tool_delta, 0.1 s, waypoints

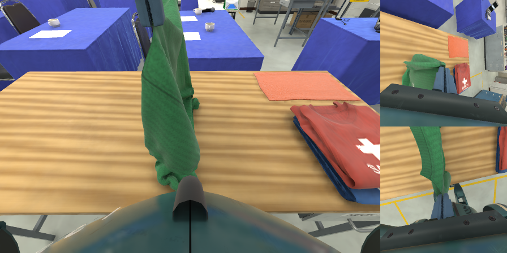R -41 39 200, 7 100 2, 100 -7 2, 2. L -58 49 502, 62 70 35, 78 -56 -27, 3. Base. Head 0 48. Camera 1247, 0 74 67, 100 0 0

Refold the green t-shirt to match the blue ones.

R500499516500500500502 L493491511500500500503 B500501500 E500498
